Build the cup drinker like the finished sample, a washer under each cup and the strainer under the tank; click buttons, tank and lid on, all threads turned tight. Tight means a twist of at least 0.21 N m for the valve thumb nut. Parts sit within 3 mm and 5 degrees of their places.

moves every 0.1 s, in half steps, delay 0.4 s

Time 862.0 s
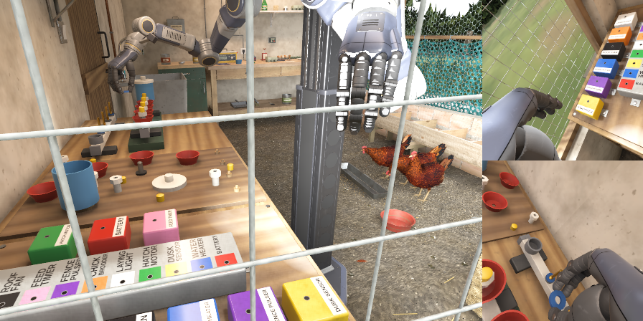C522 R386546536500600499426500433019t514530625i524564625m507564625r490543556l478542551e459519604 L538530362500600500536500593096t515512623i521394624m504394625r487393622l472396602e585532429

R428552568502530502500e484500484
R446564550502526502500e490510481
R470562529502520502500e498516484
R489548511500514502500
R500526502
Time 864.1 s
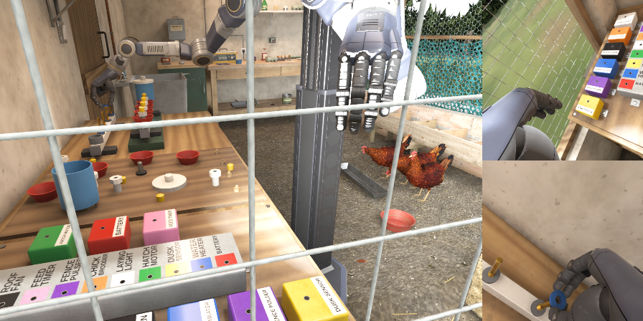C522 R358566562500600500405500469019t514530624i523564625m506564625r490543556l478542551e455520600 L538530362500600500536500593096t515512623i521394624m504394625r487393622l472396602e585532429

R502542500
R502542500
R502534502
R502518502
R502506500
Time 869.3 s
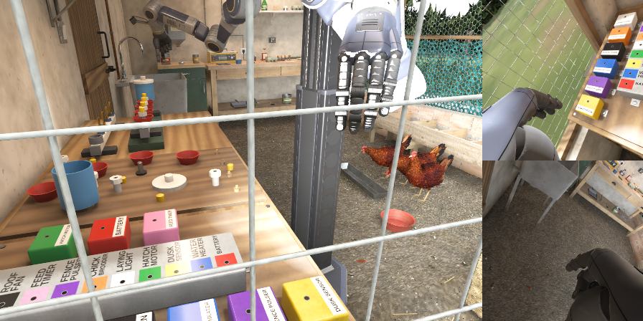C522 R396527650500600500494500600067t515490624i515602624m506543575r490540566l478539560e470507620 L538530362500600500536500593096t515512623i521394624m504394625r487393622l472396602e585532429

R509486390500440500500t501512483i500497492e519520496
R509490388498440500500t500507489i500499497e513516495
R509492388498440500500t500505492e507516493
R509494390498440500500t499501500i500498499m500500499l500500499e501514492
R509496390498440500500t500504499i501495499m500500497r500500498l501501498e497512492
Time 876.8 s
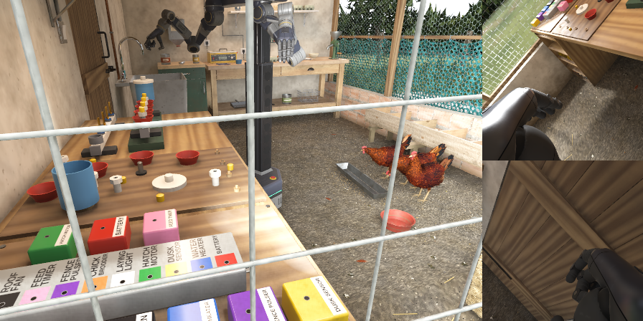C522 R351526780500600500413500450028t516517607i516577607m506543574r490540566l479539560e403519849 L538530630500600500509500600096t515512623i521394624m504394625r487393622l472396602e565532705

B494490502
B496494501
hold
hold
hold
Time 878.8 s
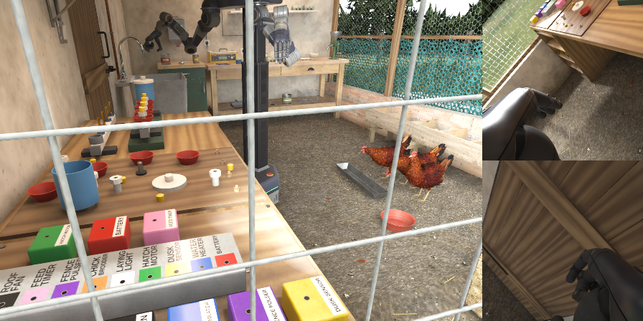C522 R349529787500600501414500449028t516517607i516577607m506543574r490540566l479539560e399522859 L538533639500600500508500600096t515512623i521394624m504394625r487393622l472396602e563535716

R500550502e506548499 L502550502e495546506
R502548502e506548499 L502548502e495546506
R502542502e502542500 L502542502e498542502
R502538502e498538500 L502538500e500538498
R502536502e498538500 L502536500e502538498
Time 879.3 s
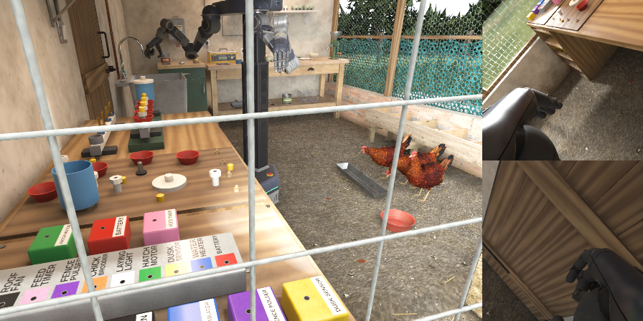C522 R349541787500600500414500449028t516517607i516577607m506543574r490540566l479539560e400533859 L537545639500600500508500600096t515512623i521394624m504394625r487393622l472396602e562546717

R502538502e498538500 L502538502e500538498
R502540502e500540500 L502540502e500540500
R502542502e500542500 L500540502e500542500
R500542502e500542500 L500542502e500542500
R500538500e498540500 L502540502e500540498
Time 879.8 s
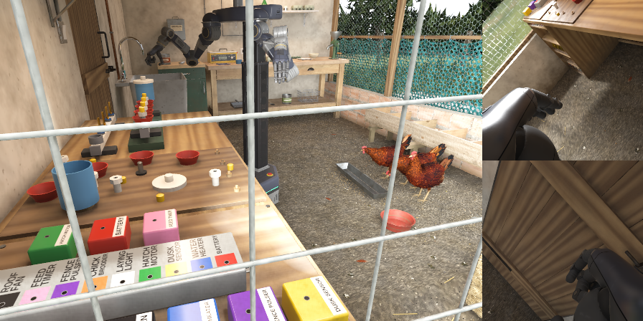C522 R349553787500600501414500449028t516517607i516577607m506543574r490540566l479539560e400545859 L538558639500600500508500600096t515512623i521394624m504394625r487393622l472396602e562558717

R502540500e500540498 L502540500e500540500
R502536502e498538500 L502536500e500538498
R502538502e500540500 L502538502e500540498
R502540502e498540500 L500538502e500540498
R502542502e500542500 L500542502e500542500
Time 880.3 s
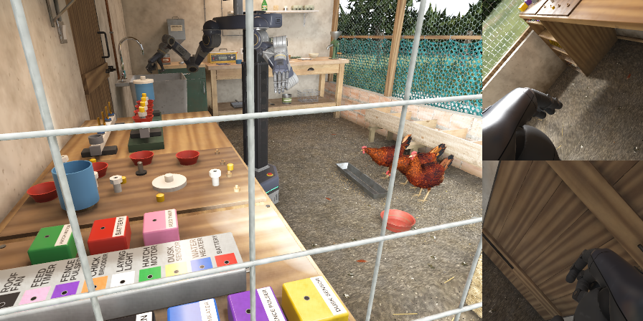C522 R349564787500600501414500449028t516517607i516577607m506543574r490540566l479539560e400556859 L538568639500600500508500600096t515512623i521394624m504394625r487393622l472396602e562569717

R500540502e500542500 L502542502e500542500
R500540500e498540500 L502540502e500540500
R502538500e498540500 L502536500e500540498
R502540502e500542500 L502540500e500542500
R502540502e500542500 L500542502e500542500
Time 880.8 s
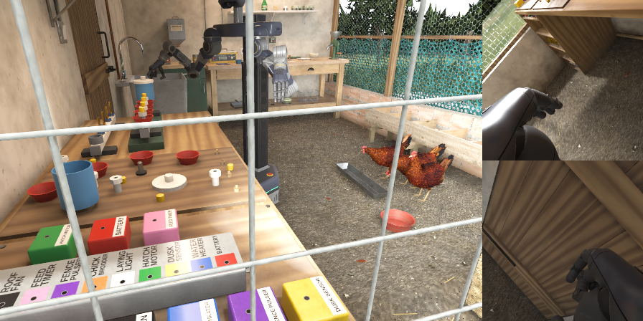C522 R349575787500600500414500449028t516517607i516577607m506543574r490540566l479539560e400568859 L538580639500600500508500600096t515512623i521394624m504394625r487393622l472396602e562580717

R502542502e500542500 L500542502e500542502
R500540502e500540500 L502540502e500540500
R500538502e498540500 L502538502e500540498
R502540500e498542500 L502540500e500540498
R502542500e500542500 L500542500e500542500
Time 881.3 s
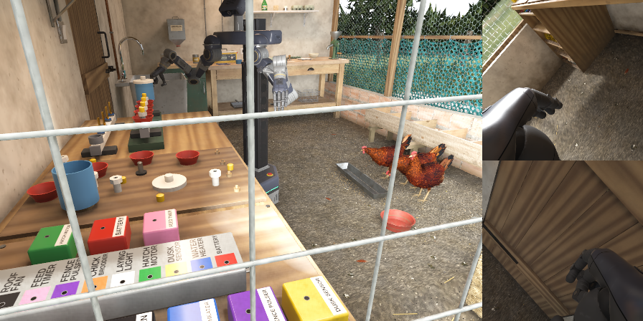C522 R349586787500600501414500449028t516517607i516577607m506543574r490540566l479539560e400579859 L537591639500600500508500600096t515512623i521394624m504394625r487393622l472396602e562592717

R502542500e500542500 L502542502e500542500
R500540502e500542500 L502540502e500542500
R500540502e500540500 L502538502e500540500
R502538502e500540500 L500538500e500540498
R502540502e500542500 L500540500e500540500
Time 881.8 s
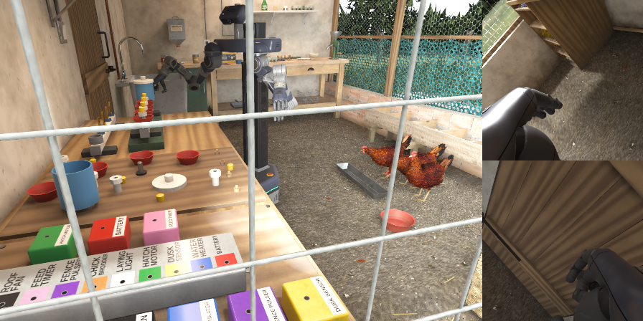C522 R349598787500600501414500449028t516517607i516577607m506543574r490540566l479539560e400590859 L538602639500600500508500600096t515512623i521394624m504394625r487393622l472396602e562603717

R502538500e498540500 L500538502e500540498
R500540500e498540500 L502540502e500540500
R500540502e500542500 L502540502e500542500
R502542502e500542500 L502542500e500542500
R502542502e500542500 L500542500e500542500
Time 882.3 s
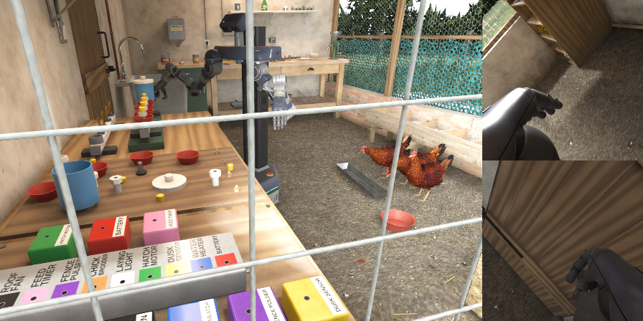C522 R349609787500600501414500449028t516517607i516577607m506543574r490540566l479539560e400602859 L537613639500600500508500600096t515512623i521394624m504394625r487393622l472396602e562614717

R502538500e498540500 L500538502e500540498
R500532500e496536500 L502532502e502536496
R500526502e492532501 L502526500e505532493
R502522502e494524501 L500522500e505524494
R502514500e498516500 L500516502e502516498
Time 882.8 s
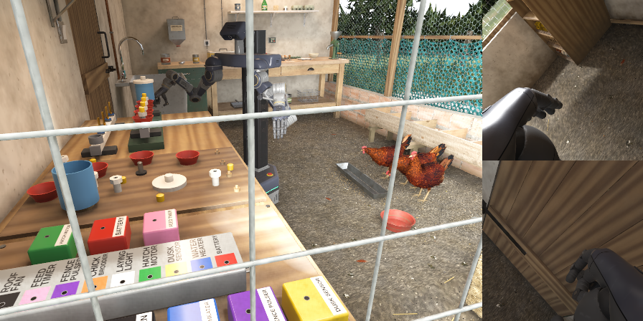C522 R349620787500600501414500449028t516517607i516577607m506543574r490540566l479539560e400613859 L538625639500600500508500600096t515512623i521394624m504394625r487393622l472396602e562626717

R500506500 L502508502e498508502
hold
hold
hold
R502504502
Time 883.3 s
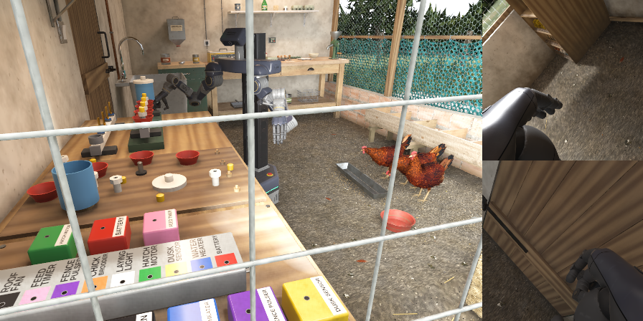C522 R349625787500600501414500449028t516517607i516577607m506543574r490540566l479539560e399619859 L538630639500600500508500600096t515512623i521394624m504394625r487393622l472396602e563632716

R502508502e500508500 L500508502e500508500
R502516500e498516500 L500516502e500518500
R500524500e498526500 L502524500e500526500
R500532500e500532500 L502532500e500532498
R502540502e500540500 L500540500e500540500
R502546502e504546498 L500546502e498546504
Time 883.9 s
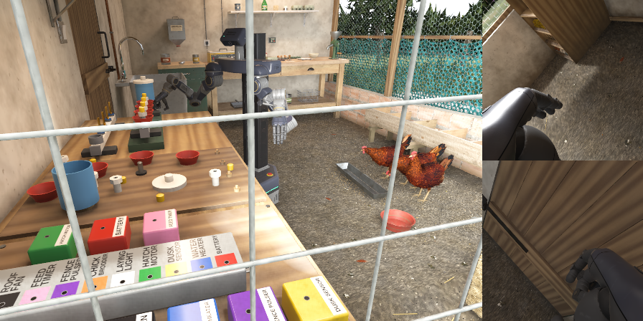C522 R349627787500600501414500449028t516517607i516577607m506543574r490540566l479539560e399621859 L538631639500600500508500600096t515512623i521394624m504394625r487393622l472396602e563634716

R502550500e506548499 L502550502e495548507
R500548500e504546498 L502548502e495546506
R500542502e502542500 L502542500e500542500
R500538502e500540500 L500538500e500540498
R502536502e498538500 L500536500e502538498
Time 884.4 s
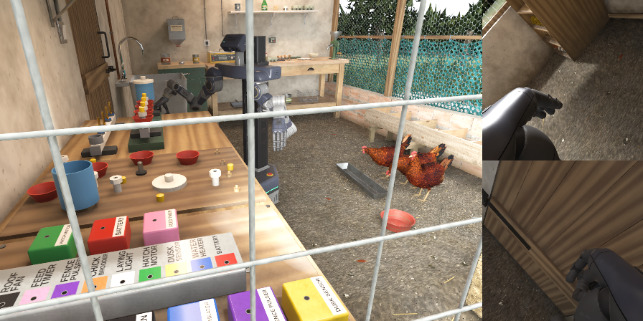C522 R349638787500600500414500449028t516517607i516577607m506543574r490540566l479539560e400632859 L538642639500600500508500600096t515512623i521394624m504394625r487393622l472396602e562645717

R502538500e500540500 L500538502e502540500
R502542500e500542500 L502542502e500542502
R500540500e500540500 L502540500e500542500
R500536502e498538500 L500536500e500538498
R500540502e500540500 L500538500e500540500
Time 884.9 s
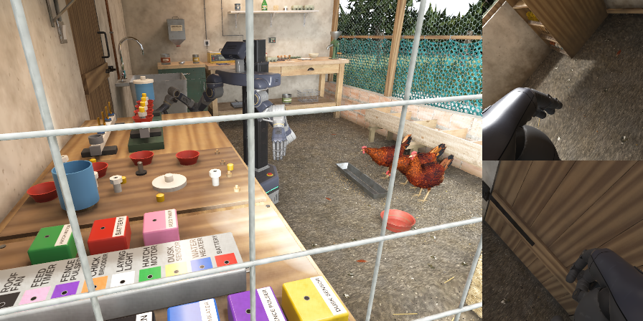C522 R349650787500600500414500449028t516517607i516577607m506543574r490540566l479539560e400643858 L538655639500600500508500600096t515512623i521394624m504394625r487393622l472396602e562656717

R502540502e500540500 L500540502e500540500
R502540500e500542500 L502542502e500542502
R500538500e500540500 L502540500e500540500
R500538500e498538500 L500538500e500538498
R502540502e500540500 L500538500e500540498
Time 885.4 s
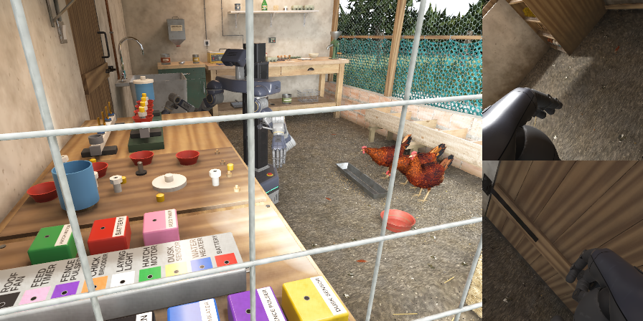C522 R349661787500600501414500449028t516517607i516577607m506543574r490540566l479539560e400655859 L538665639500600500508500600096t515512623i521394624m504394625r487393622l472396602e562667717

R502540502e500542500 L500540502e500542500
R500540500e500542500 L502540502e500542500
R500540500e498540500 L502538500e500540500
R500540502e500540500 L500540500e500540500
R500538502e500540500 L500538500e500540500
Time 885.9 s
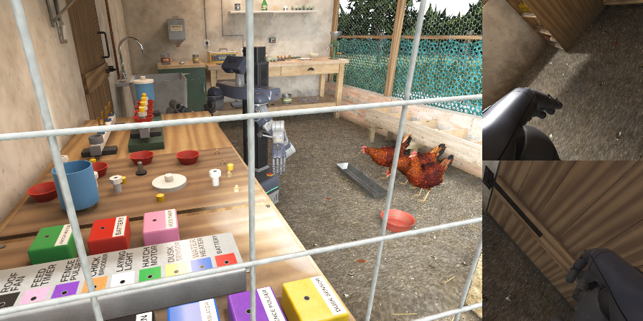C522 R349672787500600501414500449028t516517607i516577607m506543574r490540566l479539560e400666859 L538676639500600500508500600096t515512623i521394624m504394625r487393622l472396602e562679717

R502538500e498538500 L502538502e500540500
R502540500e500540500 L502540502e500540500
R500540500e500540500 L500540500e500540500
R500536502e498538500 L500538500e500538498
R502532502e496536500 L500532500e505536494
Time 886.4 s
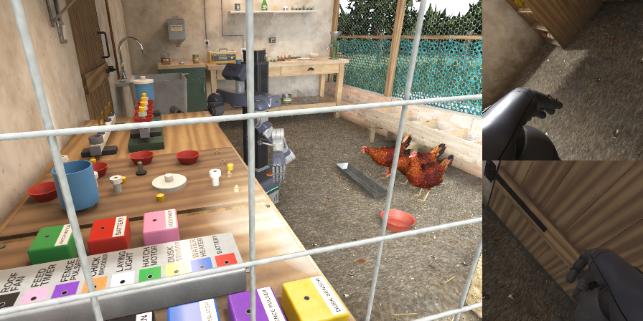C522 R349683787500600500414500449028t516517607i516577607m506543574r490540566l479539560e400677859 L538687639500600500508500600096t515512623i521394624m504394625r487393622l472396602e562690717

R502524500e492528501 L500522500e505530493
R500514500e494516499 L500514502e503518494
hold
hold
hold
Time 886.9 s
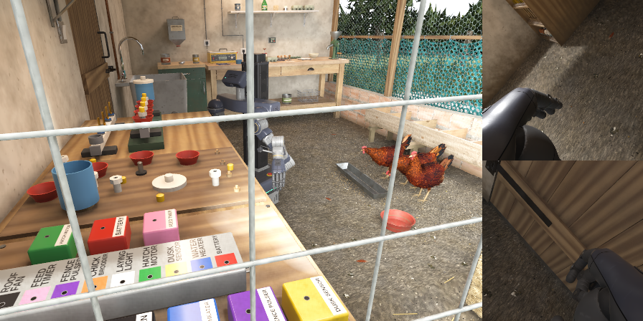C522 R349693788500600501414500449028t516517607i516577607m506543574r490540566l479539560e399687859 L538698639500600500508500600096t515512623i521394624m504394625r487393622l472396602e563700716

L502502500
hold
R500504500
R502520500
R504542500500502500500
R504570502500504500500
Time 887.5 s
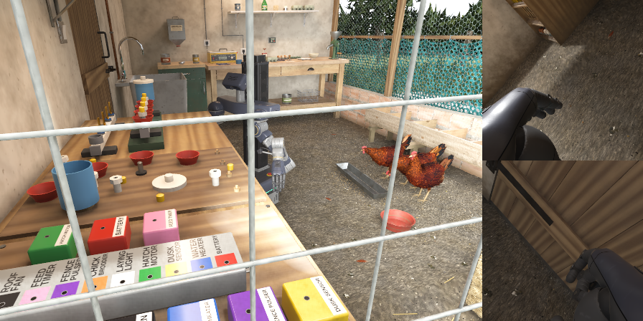C522 R349694787500600501414500449028t516517607i516577607m506543574r490540566l479539560e399687859 L538699639500600500508500600096t515512623i521394624m504394625r487393622l472396602e563700716

R504594502500506500500e563556493
R506612501500506500500e578560489
R506620501500506502500e585558482
R504600500500506502500e571546482
R504574500500504500500e550530484
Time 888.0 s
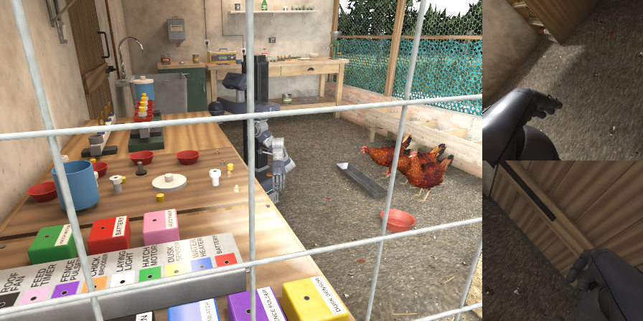C522 R350709788500600500412501452028t516517607i516577607m506543574r490540566l479539560e409697857 L538699639500600500508500600096t515512623i521394624m504394625r487393622l472396602e563701716

R504560502500504500500e540522486
R502558500e512490521
R502576500500504500500e479448564
R506606505498508500500e473444561
R507624505498508500500e487474527
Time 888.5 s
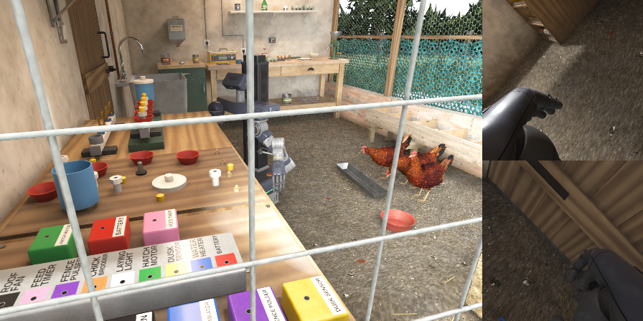C522 R351733788500600501411500455028t516517607i516577607m506543574r490540566l479539560e426708853 L538699639500600500508500600096t515512623i521394624m504394625r487393622l472396602e563701716

R508628501500506500500e486494502
R506628499500506500500e475496491
R506628501498508500500e468500482
R506618501498508502500e483516470
R504604500500506502500
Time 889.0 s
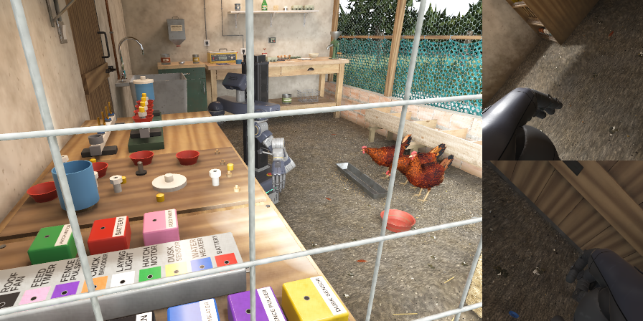C522 R352760788500600500408500460029t516517607i516577607m506543574r490540566l479539560e421699862 L538699639500600500508500600096t515512623i521394624m504394625r487393622l472396602e563701716

R504580500500504500500
R504558500500504500500
R502532502
R500512500
hold
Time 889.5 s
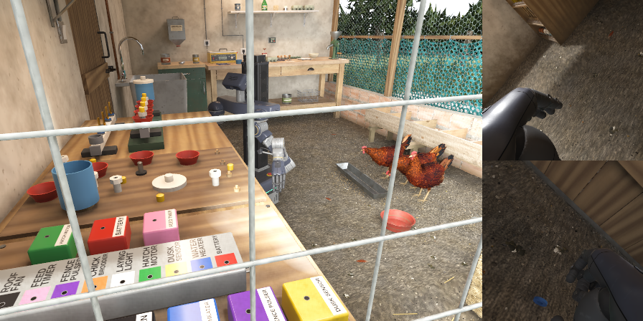C522 R354792788500600500406500466029t516517607i516577607m506543574r490540566l479539560e418705854 L538699639500600500508500600096t515512623i521394624m504394625r487393622l472396602e563701716

hold
hold
hold
hold
hold
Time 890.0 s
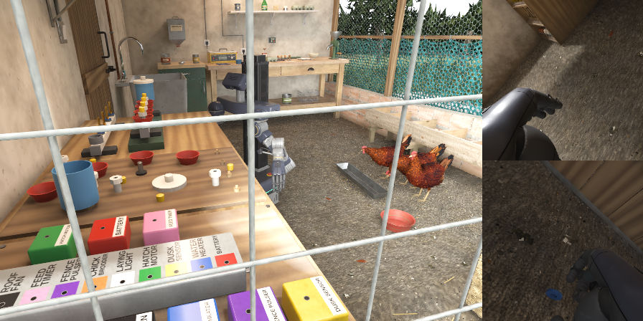C522 R354798788500600500406500467029t516517607i516577607m506543574r490540566l479539560e420707851 L538699639500600500508500600096t515512623i521394624m504394625r487393622l472396602e563701716

hold
R502510500
R504522500
R504528500
R504524502
R506514503
R508506503
R508502503
R508500503
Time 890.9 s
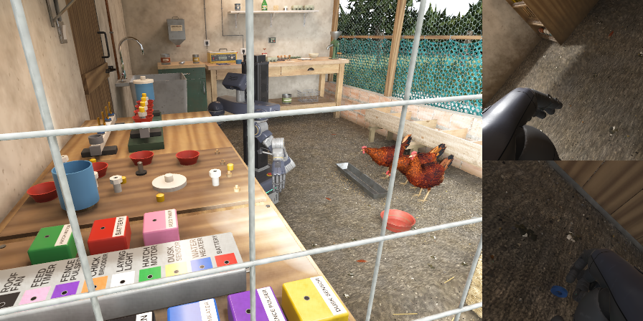C522 R355803788500600500406500467029t516517607i516577607m506543574r490540566l479539560e421709848 L538699639500600500508500600096t515512623i521394624m504394625r487393622l472396602e563701716

R510500503
R508500503
R506500501
hold
hold
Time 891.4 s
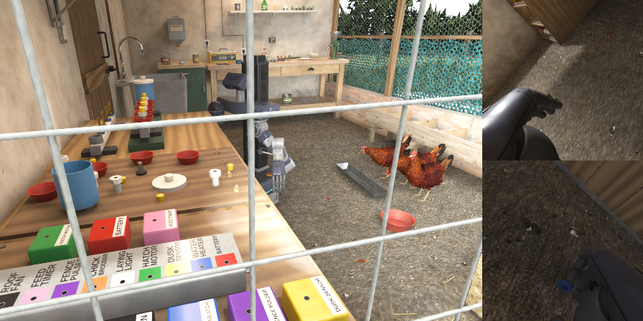C522 R357804789500600500406500467029t516517607i516577607m506543574r490540566l479539560e424710848 L538699639500600500508500600096t515512623i521394624m504394625r487393622l472396602e563701716

hold
hold
R492502499t501505499i500496500
R484504498t501504499i500498500r500500499l500500499
R482506498t501504499i500497500r500500499l500499500
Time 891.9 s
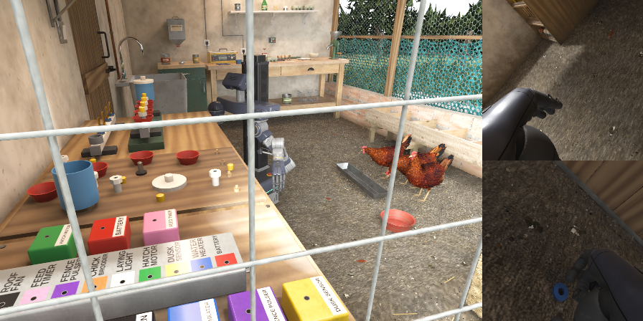C522 R358804789500600500406500467029t516517607i516577607m506543574r490540566l479539560e425710848 L538699639500600500508500600096t515512623i521394624m504394625r487393622l472396602e563701716

R484508500t500501500l501500500
R490510501t500503499i501496499m500500498r500500498l500500499
R494512499t500498500i500499500m500501500r500500501l500501500
R498508500t500501500i500497500m500500499r500501500l500500499
Rt500499501i500501501m500500501r500500501l500500501
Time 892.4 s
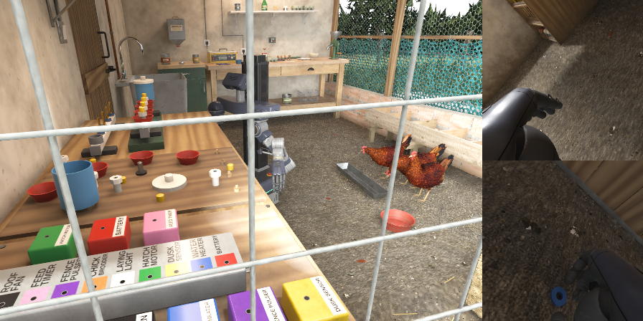C522 R354806789500600500406500467022t517521606i516574607m506543574r490540566l479539559e421710846 L538699639500600500508500600096t515512623i521394624m504394625r487393622l472396602e563701716

hold
hold
R500500500
R500502500
R500504500
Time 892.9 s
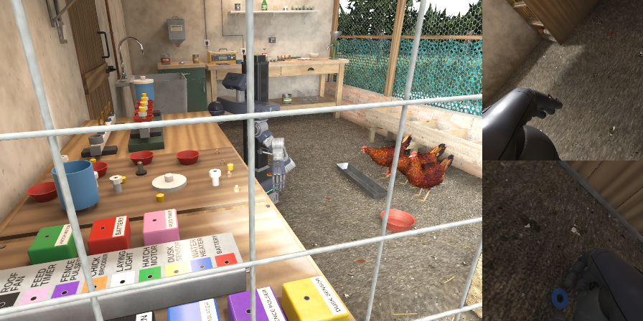C522 R354808789500600500406500467022t516521607i517572608m506544574r490540566l478539560e421711845 L538699639500600500508500600096t515512623i521394624m504394625r487393622l472396602e563701716

R500504500
hold
hold
R500500500
hold
hold
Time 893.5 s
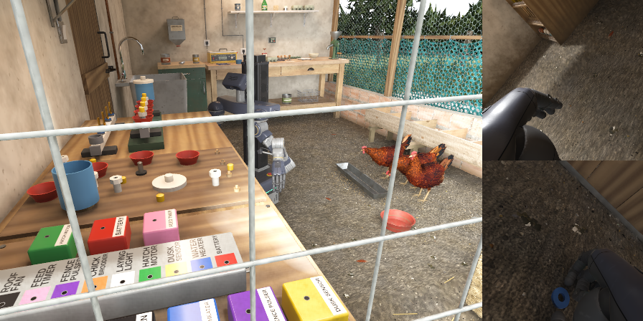C522 R354809789500600500406500467022t516521607i517572608m506544574r490540566l478539560e421711844 L538699639500600500508500600096t515512623i521394624m504394625r487393622l472396602e563701716

R500500500
R500502500
hold
R500504500
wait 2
Rt501504500i500496501
Rt501505500
Ri501495501
Rt500503500i500495500
Ri501495500
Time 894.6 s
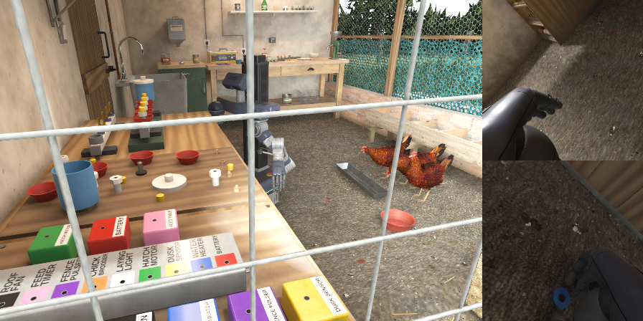C522 R353809789500600500406500467021t516521607i517572607m506544574r490540566l478539560e421711844 L538699639500600500508500600096t515512623i521394624m504394625r487393622l472396602e563701716

Rt500502500i500495500
Rt501502500i501495500
Rt500503500i500495500
Rt500501500i500500501
R502502500t500501499i500498499m500500499r500500499l501500499
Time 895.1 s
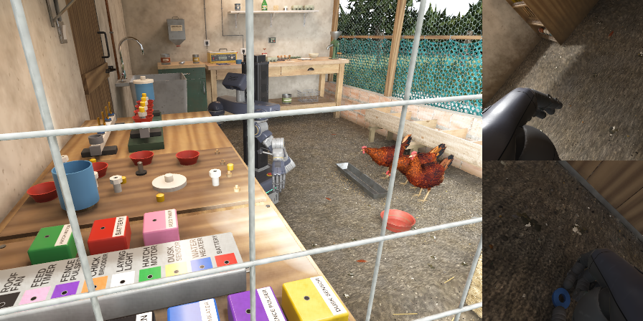C522 R353809789500600500406500467013t517527607i517566608m506544574r490540566l478539560e421711844 L538699639500600500508500600096t515512623i521394624m504394625r487393622l472396602e563701716

Rt500503498i500497498m500500497r500500497l501500497
hold
Ri501495499m500500497r500500497l501500497
Rm500500497r500500497
Rm500500497l500500498
R500500502t500503499m500500497r500500497l500500498
R500494502
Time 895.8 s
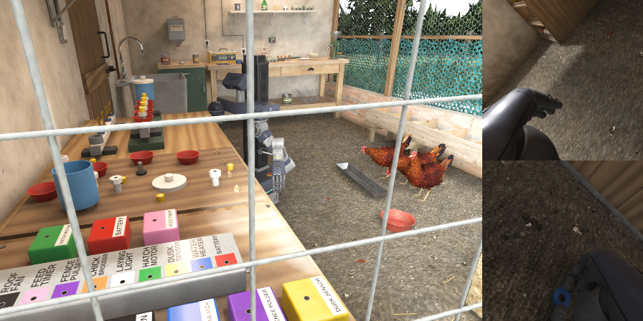C522 R354809789500600500406500467010t517529606i518565607m506544571r490540563l479539557e421711844 L538699639500600500508500600096t515512623i521394624m504394625r487393622l472396602e563701716

R500486500m500500497r500501498l500501498
R500480500
R500478500
R500468500m500501499r499501499l500501499
R498454500
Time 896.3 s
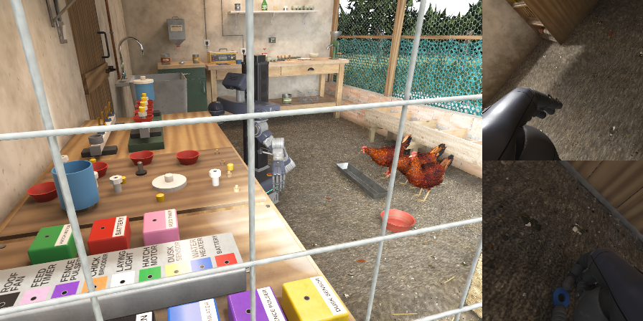C522 R354807789500600500406500467010t517528607i518564608m506544566r490540559l479540554e421711845 L538699639500600500508500600096t515512623i521394624m504394625r487393622l472396602e563701716

R498434502
R500416500e482464548
R500404500e462446554
R498398500e458440550
R498396498e469446541
